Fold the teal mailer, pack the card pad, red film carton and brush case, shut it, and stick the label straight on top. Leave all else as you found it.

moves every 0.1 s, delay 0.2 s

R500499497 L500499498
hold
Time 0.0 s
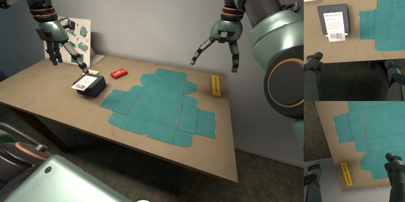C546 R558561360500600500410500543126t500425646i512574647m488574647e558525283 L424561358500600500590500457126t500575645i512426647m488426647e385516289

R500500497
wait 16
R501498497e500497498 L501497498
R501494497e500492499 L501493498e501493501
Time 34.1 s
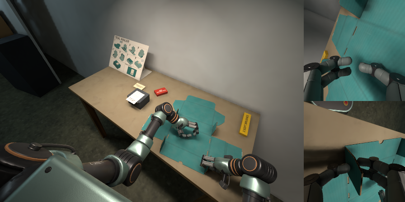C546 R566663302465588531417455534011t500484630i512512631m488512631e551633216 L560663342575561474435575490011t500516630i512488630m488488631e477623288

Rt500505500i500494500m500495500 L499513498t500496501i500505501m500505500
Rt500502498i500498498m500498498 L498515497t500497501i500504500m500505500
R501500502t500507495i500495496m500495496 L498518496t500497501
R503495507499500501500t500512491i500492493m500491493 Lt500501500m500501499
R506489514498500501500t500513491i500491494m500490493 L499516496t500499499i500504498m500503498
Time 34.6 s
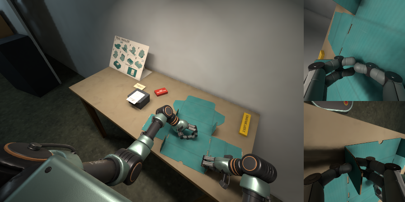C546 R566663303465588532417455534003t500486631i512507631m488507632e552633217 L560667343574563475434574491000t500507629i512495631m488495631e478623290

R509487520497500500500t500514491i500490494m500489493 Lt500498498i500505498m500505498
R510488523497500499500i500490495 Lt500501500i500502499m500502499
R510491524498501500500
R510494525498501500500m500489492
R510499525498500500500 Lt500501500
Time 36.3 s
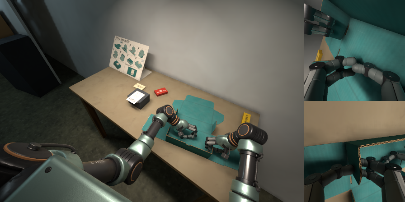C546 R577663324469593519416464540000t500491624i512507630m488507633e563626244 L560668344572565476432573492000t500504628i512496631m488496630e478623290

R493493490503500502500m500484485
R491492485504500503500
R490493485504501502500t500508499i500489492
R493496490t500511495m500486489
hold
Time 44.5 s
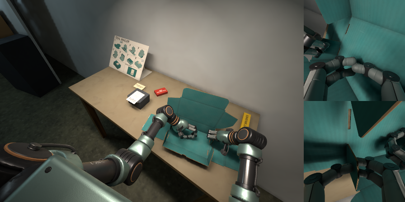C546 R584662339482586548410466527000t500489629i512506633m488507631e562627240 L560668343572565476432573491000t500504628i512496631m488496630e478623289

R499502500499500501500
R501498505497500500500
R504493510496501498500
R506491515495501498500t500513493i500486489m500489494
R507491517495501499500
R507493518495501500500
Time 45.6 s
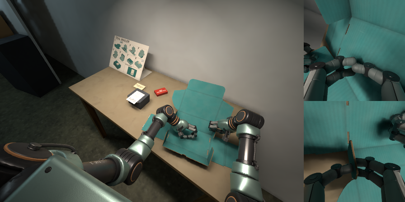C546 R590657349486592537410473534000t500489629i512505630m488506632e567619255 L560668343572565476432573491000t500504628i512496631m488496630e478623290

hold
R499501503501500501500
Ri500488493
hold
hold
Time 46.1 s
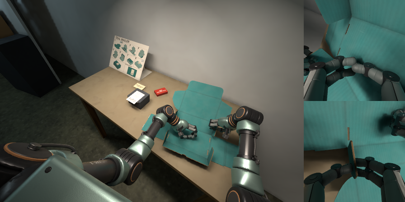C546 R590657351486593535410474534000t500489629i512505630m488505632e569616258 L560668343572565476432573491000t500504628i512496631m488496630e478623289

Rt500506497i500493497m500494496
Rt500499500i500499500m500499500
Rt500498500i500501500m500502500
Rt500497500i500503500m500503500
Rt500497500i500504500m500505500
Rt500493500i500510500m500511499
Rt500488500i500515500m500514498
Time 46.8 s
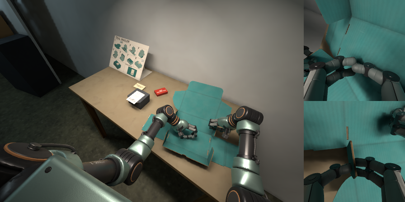C546 R590657351486592536410473534002t500487629i512506630m488507632e569616258 L560668343572564476432573491000t500504628i512496631m488496630e478623289

Rt500491500m500513499
Rt500495500
Rm500504500
hold
hold
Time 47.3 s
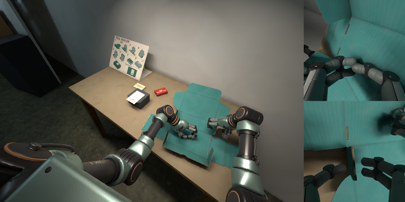C546 R590657351486592536410473534028t500476629i512521630m488522631e569616258 L560668343572564476432573491000t500504628i512496631m488496630e478623289

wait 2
R500495494500503504500
R499485483500508511500
R500478475499513518500
R500476473498516522500
R501478476496518525500
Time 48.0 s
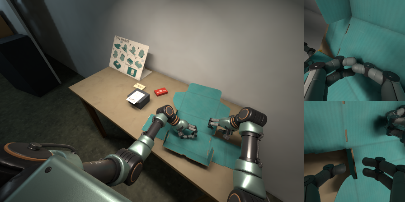C546 R590654348481591537414467538030t500476629i512522630m488523631e570618255 L560668343573564476432573491000t500504628i512496631m488496630e478623289

R501482480493520528500
R502486484490520530500
R502488486488520531500
R502490490486519531500
R501493493484518531500
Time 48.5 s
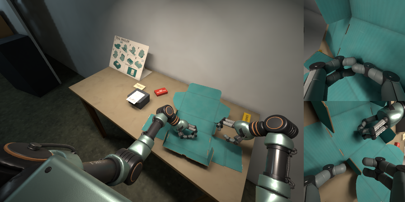C546 R589643336454580540455441567030t500476630i512522630m488523631e583621245 L560668343572564476432573491000t500504628i512496631m488496630e478623289

R500497497484517532500
R498500502486515532500
R496502506486513533500
R494503509485511534500
R492505513484509534500
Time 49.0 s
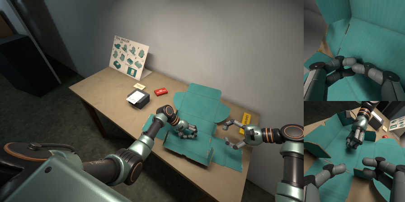C546 R589639332427556540512453588030t500476629i512522630m488523631e592618241 L560668343572565476432573491000t500504628i512496631m488496630e478623289

R489505516484506532500
R490504515486504526500
R495503508493502513500
hold
R500501500500500500500
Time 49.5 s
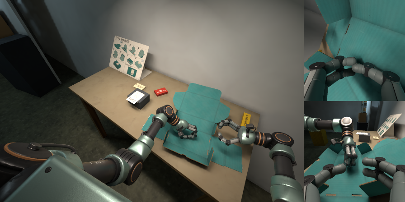C546 R584640339411519541541496591030t500476630i512522630m488523631e593612250 L560668343572565476432573491000t500504628i512496631m488496630e478623289

hold
hold
hold
hold
R500500501
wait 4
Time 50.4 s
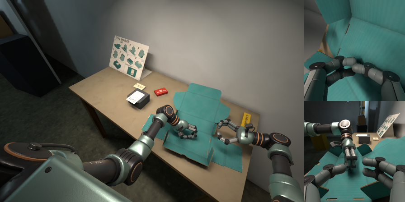C546 R583641339410517541542499591030t500476630i512522630m488523631e593612251 L560668343572565476432573491000t500504628i512496631m488496630e478623289

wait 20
Rt500493504i500507505m500507504
Rt500471511i500530513m500530512
Rt500444507i500559509m500559508
Rt500435494i500570494m500569494
Rt500448485i500550487
Ri500525488m500525488
Ri500511493m500511493
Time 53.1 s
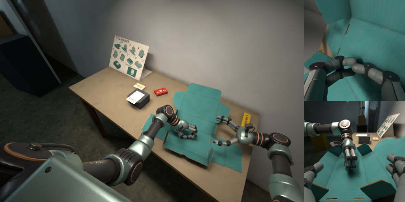C546 R583641339410517541542499591126t500417636i512585639m488585639e593612251 L560668343572565476432573491000t500504628i512496631m488496630e478623289

hold
Rt500498499m500503498
R497506504497501501500
R491517511491504502500
R488523512489505503500
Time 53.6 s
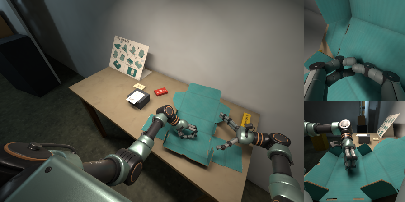C546 R583641339411517541542499591126t500399626i512603629m488603629e593612251 L560668343572565476432573491000t500504628i512496631m488496630e478623289

R490521504491503502500
R494513495496501501500
R497506488500498501500
R497501484502497501500
R495499482503497501500
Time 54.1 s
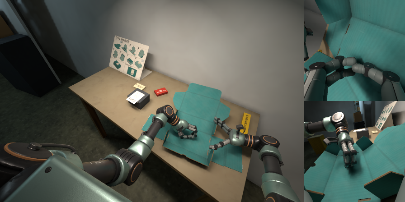C546 R579650341412519543546512588126t500398625i512603629m488603628e590612253 L560668343572565476432573491000t500504628i512496631m488496630e478623289

R493501482503498500500m500497502
R492503483503499499500
R492507484504500499500m500496503
R493511485507500498500
R496513490507500498500
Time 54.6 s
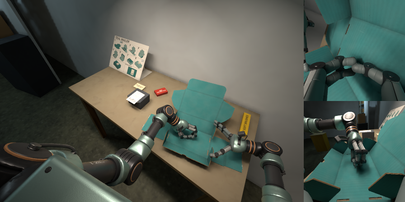C546 R576649332411518541542503591126t500398625i512603629m488602629e588619244 L560668343572564476432573491000t500504628i512496631m488496630e478623289

R499510499505500500500
R502507505502500502500
R503505508499500503500m500499500
R504505509
R504505510497500502500m500501500
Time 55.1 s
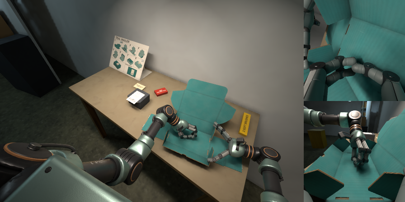C546 R575651331411515543542491590126t500398625i512603629m488601629e587621240 L560668343572564476432573491000t500504628i512496631m488496630e478623290

R503506508
R502506504m500502499
Rt500501501
Rm500496503
hold
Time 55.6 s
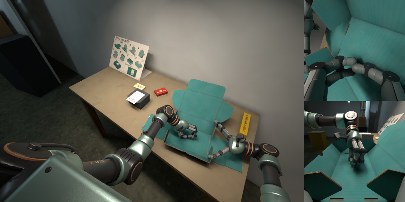C546 R577651334411514543542494590126t500397625i512603629m488605626e589618246 L560668343573564476432573491000t500504628i512496631m488496630e478623290

Rm500495504
Rm500496503
Rt500502501
Rt500505504i500495503m500498501
R500507501t500513511i500486508m500499500
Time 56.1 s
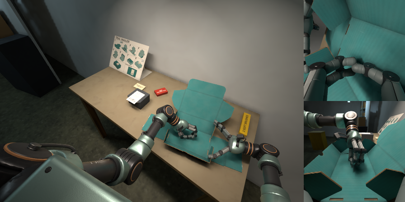C546 R577651334411514543542494590126t500397625i512603629m488602628e589618246 L560668343573564476432573491000t500504628i512496631m488496630e478623290

R500507501500500501500m500501500
R501507500501500502500t500512510i500489506
R503508498503500504500t500514510i500490507
R505508498504500505500t500514510i500489508
R506508497504501504500t500514509i500489507
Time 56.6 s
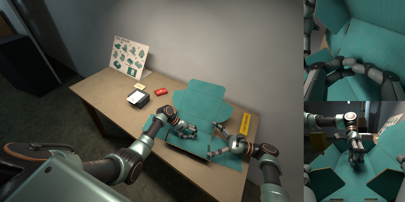C546 R577651334410512543542495590126t500406633i512588637m488605626e589617247 L560668344573564476432573492000t500504628i512496631m488496630e479623290

R505509497t500513508i500494504
R504509497502500499500t500506503i500494503m500497502
R504509498t500504502
R504509497502500497500t500503501
R503510497503500497500t500502501
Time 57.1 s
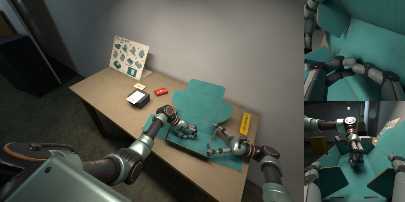C546 R579651333410507543543496590126t500420643i512577645m488605626e591615249 L560668344573564476432573492000t500504628i512496631m488496630e478623290

R502511498
hold
hold
Rt500502501
Ri500497502m500497503
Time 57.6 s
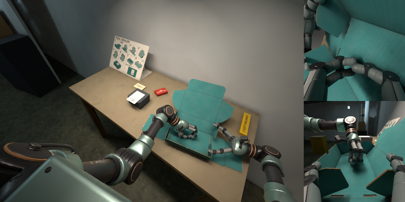C546 R580651333410508543543496590126t500421643i512575646m488603628e592614249 L560668344573564476432573492000t500504628i512496631m488496630e479623290

Rt500511504i500489504m500492507
Rt500521506i500482505m500486510
Rt500522506i500482504m500485511
Rt500517505i500487503m500485510
Rt500510503i500492502m500486509
Rt500506502i500495501m500487508
Rt500506501i500495500m500487507
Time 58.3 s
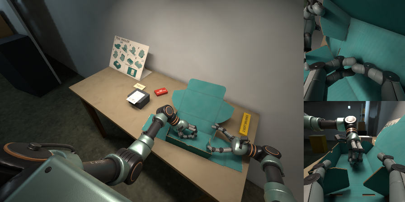C546 R580651333410508543543493590117t500442649i512556651m488596634e592614249 L560668344573564476432573492000t500504628i512496631m488496630e478623290

Rt500505501i500496499m500486507
R499509498498500500500t500502500i500498498
Rt500499498i500500497m500487505
Rt500494497i500505497m500492503
R499509498t500490497i500509498m500496502
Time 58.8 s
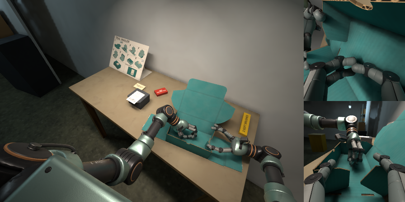C546 R580652333410508543542490590102t500449652i512549651m488589638e592615249 L560668343573564476432573492000t500504628i512496631m488496630e478623290

Rt500488498i500509499m500498501
Rt500488498i500508499m500499501
Rt500489498i500506499m500499501
Rt500490498i500505499m500499501
Rt500491498m500499501
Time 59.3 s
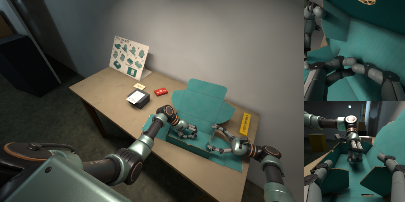C546 R580651333410508543543491590114t500442649i512558649m488589637e592615249 L560668343573564476432573491000t500504628i512496631m488496630e478623290

Rt500492498i500503499m500498501
hold
hold
Rt500495498
Rt500495498
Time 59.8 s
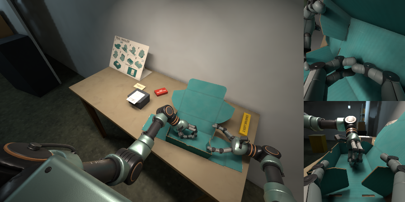C546 R580651333410508543543493590126t500435648i512563647m488593635e592615249 L560668343573564476432573491000t500504628i512496631m488496630e478623290

hold
hold
hold
hold
Rm500496502
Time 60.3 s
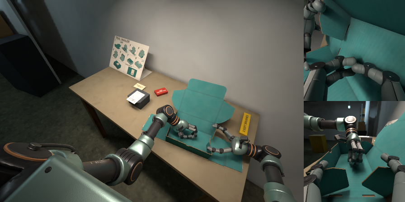C546 R580651333410508543543493590126t500434647i512564647m488593635e592615249 L560668343573564476432573492000t500504628i512496631m488496630e479623290

hold
hold
hold
hold
Ri500501500
hold
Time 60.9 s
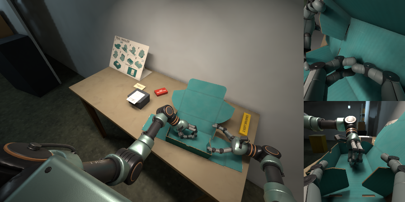C546 R580651333410508543543493590126t500433647i512565647m488593634e592615249 L560668343573564476432573492000t500504628i512496631m488496630e478623290

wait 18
R501510496500499499500
R501509496499498500500
R501508496498498500500
R501507496498499500500
R501507497498499500500i500499500
hold
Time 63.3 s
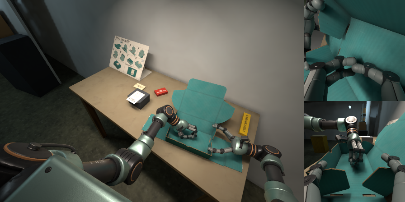C546 R580651333409508542541494591126t500431647i512565647m488594634e592614250 L560668343573564476432573491000t500504628i512496631m488496630e478623290

hold
Rt500501500
hold
hold
hold
Rt500499500
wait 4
Rt500501500
hold
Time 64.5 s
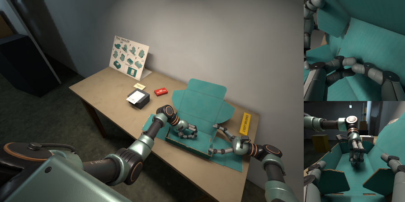C546 R580651333409509541540494591126t500430646i512564647m488594634e592613250 L560668343573564476432573491000t500504628i512496631m488496630e478623290

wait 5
Rt500499500
Ri500501500m500496503
hold
hold
Rt500502501i500499500m500494504
Rt500503501i500497500m500493504
Rt500504501m500492505
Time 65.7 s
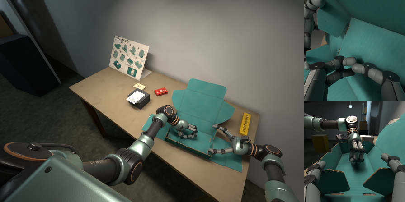C546 R580651333409509541540495591126t500429646i512565647m488595633e592613250 L560668343573564476432573491000t500504628i512496631m488496630e478623290

Rt500504501
Rt500502500
Rt500500501i500501500m500494504
Rt500499500
Rt500498500i500502500m500495503
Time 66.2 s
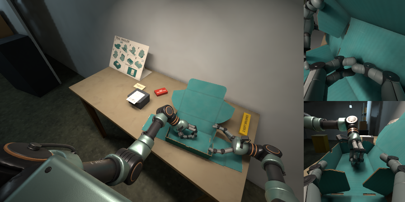C546 R580651333409509541540494591126t500432647i512562647m488594634e592613250 L560668343573564476432573491000t500504628i512496631m488496630e478623290

hold
hold
hold
hold
Rt500501500i500499500
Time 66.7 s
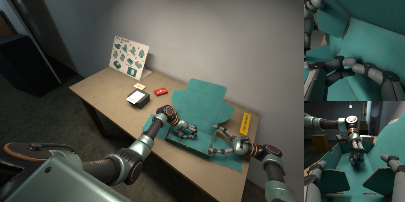C546 R580651333409509541540494591126t500430646i512564647m488594634e592613250 L560668343573564476432573491000t500504628i512496631m488496630e478623290

Rm500494504
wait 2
R499508497t500503501i500498501m500493505
R499508496t500511503i500492502m500488507
R499509495498500501500t500520504i500485502m500482510
R498509495t500523503i500483501m500479510
R498510495t500519501m500480509
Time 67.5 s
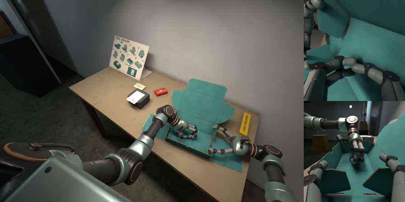C546 R580651332409509541540494591123t500436648i512559648m488593635e592614249 L560668343573564476432573491000t500504628i512496631m488496630e478623290

R498510495t500513499i500492500m500481508
Rt500509498m500482508
Rt500507498m500483507
Rt500503499i500501501m500480509
Rt500494500i500507500m500487507
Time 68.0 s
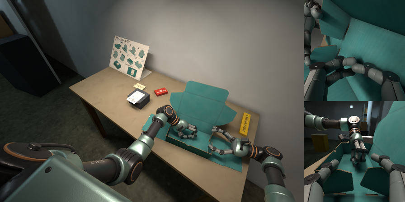C546 R580651331409508541540491591085t500458649i512543649m488576643e591616247 L560668344573564476432573492000t500504628i512496631m488496630e478623290

Rt500489499i500511499m500492504
Rt500486499i500512499m500499501
Rt500487499i500510499m500502500
Rt500489499i500508499m500503499
Rt500491499i500506499m500503499
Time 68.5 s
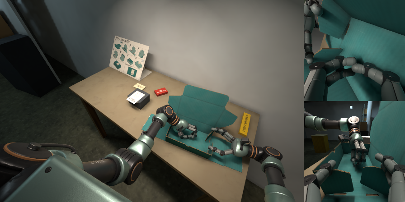C546 R580651331409508541540493591094t500449648i512554649m488567649e592616247 L560668344573564476432573492000t500504628i512496631m488496630e478623290

Rt500493499m500502499
Rt500494499i500503499
Ri500502499
Rt500498499
Rt500501500i500499500m500497501
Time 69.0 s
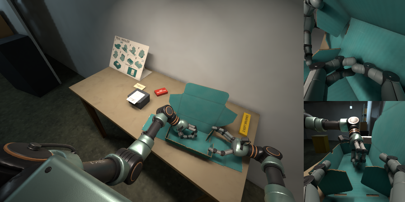C546 R580651331409508541540494591111t500439647i512561647m488573647e592616248 L560668344573564476432573492000t500504628i512496631m488496630e479623290

Rt500504500i500497501m500495502
Rt500505501i500495501m500493503
Rt500506501i500495501m500492503
hold
hold
